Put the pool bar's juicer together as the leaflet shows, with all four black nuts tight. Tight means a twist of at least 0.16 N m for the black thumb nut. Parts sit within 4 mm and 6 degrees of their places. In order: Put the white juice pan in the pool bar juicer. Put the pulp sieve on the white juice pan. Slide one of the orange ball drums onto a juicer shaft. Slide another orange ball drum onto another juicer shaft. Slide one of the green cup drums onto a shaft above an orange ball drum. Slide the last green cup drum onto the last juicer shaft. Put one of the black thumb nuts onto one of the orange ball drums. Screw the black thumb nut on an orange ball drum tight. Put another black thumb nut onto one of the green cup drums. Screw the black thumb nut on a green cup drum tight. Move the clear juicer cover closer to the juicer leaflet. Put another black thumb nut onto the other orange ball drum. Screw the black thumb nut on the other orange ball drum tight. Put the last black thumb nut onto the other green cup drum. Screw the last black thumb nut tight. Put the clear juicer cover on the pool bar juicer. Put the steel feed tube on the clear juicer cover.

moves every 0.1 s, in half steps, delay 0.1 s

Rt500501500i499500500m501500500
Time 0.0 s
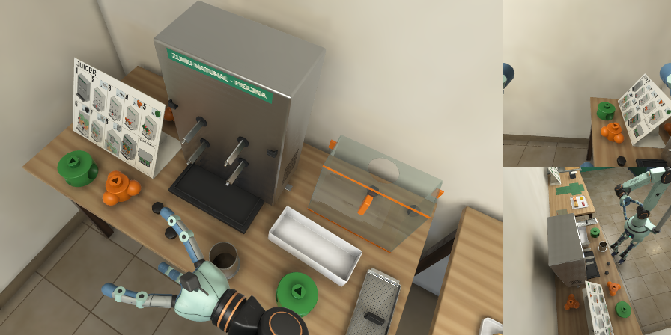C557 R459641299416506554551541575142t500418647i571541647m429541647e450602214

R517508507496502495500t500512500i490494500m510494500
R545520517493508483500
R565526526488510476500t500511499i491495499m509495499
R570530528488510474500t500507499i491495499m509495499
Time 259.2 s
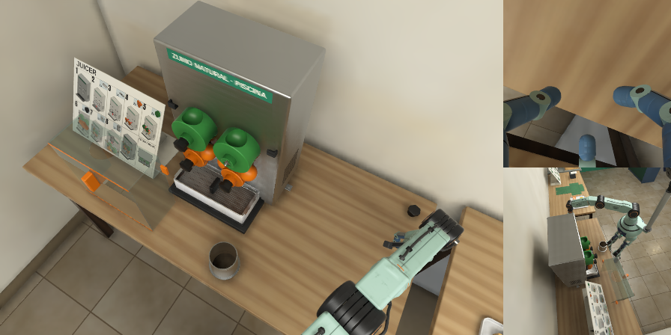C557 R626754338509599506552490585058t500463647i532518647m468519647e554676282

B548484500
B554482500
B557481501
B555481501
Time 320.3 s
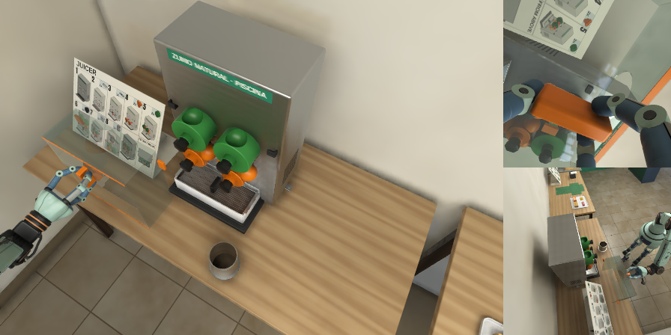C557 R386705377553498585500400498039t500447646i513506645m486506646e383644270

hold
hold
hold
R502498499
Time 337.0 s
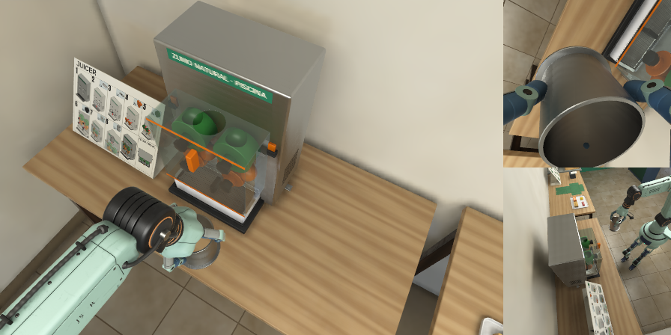C557 R472666317516595526549469581080t500450646i541522646m458523646e419607226

R466412494
R458422506
R471454509
R491486505
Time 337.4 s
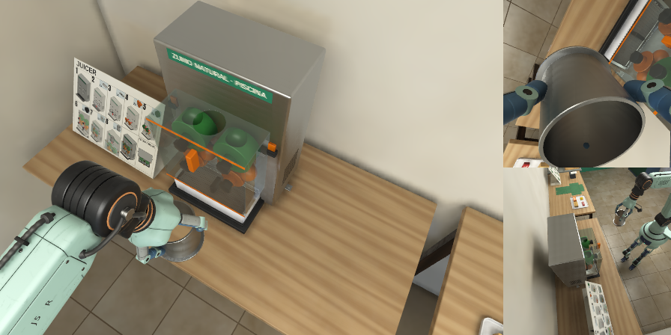C557 R464647316516595526549470581080t500450646i541522646m458523646e417606223

hold
hold
Ri463485488m537485488
B506500500
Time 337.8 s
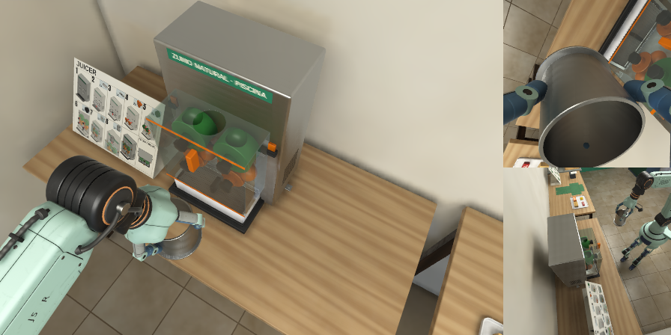C557 R464647317515595526549470582080t500450646i541522646m458523646e417606224

B517499500
B529498500
R502502509498502501500 B540497500
B549497500
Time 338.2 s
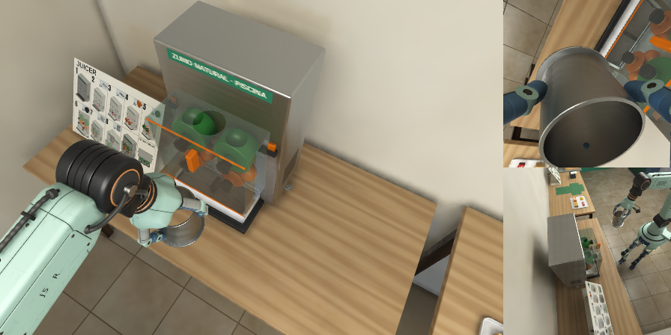C557 R466647325515595526549470581080t500451646i541523646m458523646e418606230

B556496500
B561496500
B563496500
B563495500
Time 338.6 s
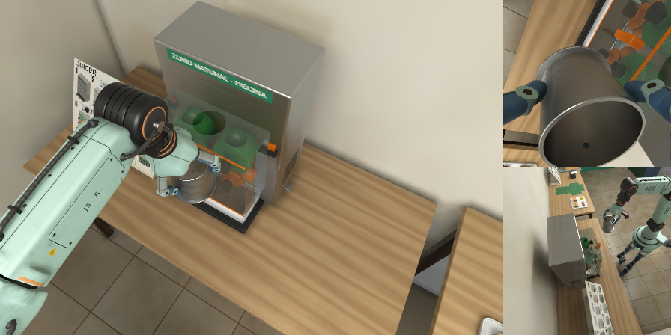C557 R472647354515595526550470581080t500451646i541523646m458523646e424606261

B560495500
B556496499
R500500500 B548497499
B540498500
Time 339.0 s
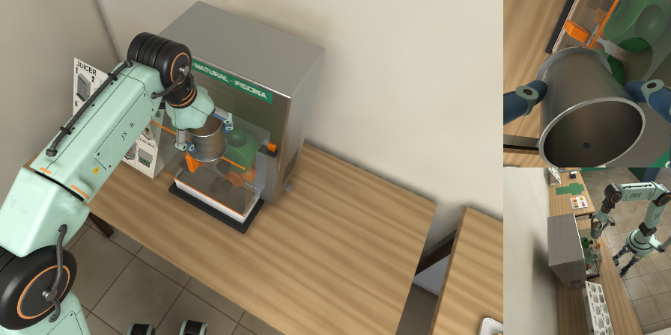C557 R477647379515596526550470581080t500451646i541523646m458523646e429606286

B530498500
Rt500522496i463484487m538486488 B517499500
B507499500
hold
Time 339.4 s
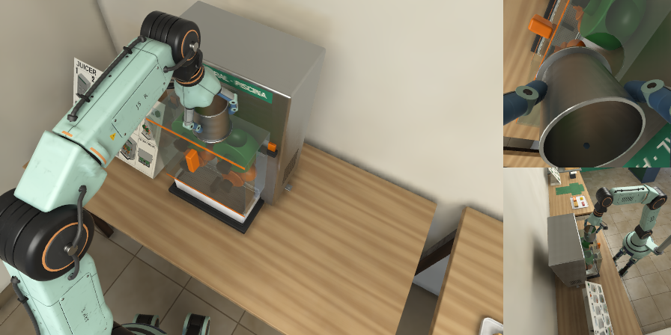C557 R479648388515596525550470581080t500451646i541523646m458523646e431606294

hold
hold
hold
R486490517
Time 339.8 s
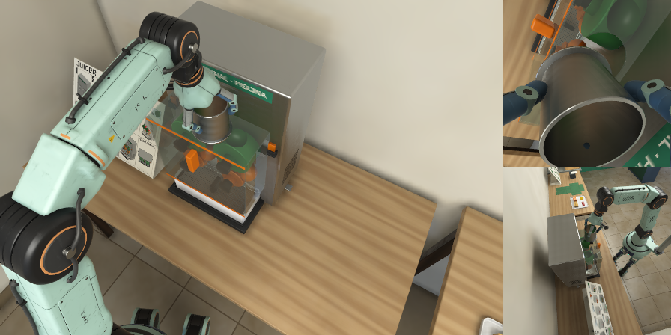C557 R479647387515595526550470581080t500451646i541523646m458523646e431606294

R473484533
R477494541499498498500
R487504537
R496504520
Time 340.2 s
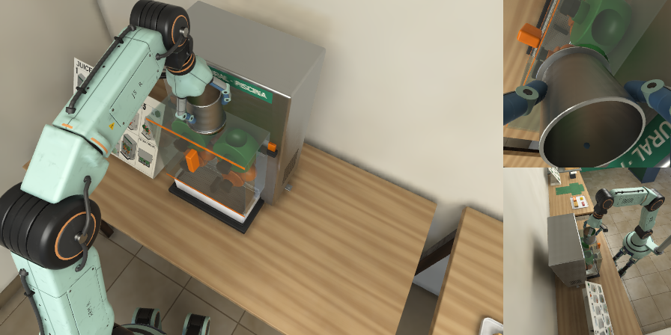C557 R474646395516596525549470582080t500451646i541523646m458523646e433608301

hold
hold
hold
hold
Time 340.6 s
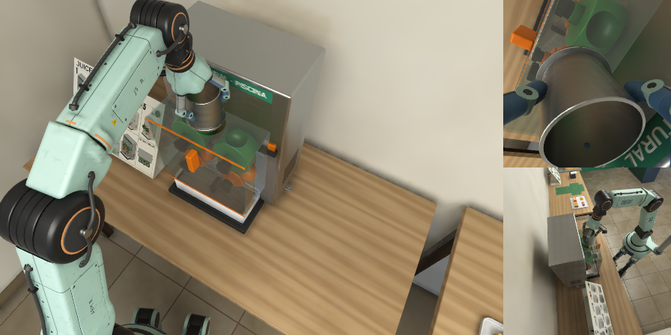C557 R474646395515595525549470582080t500451646i541523646m458523646e433609301

hold
hold
Rt500521496i462485487m538486487
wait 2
R506512510498500510500
R511524519497500518500
R510528518498500513500
R504522505
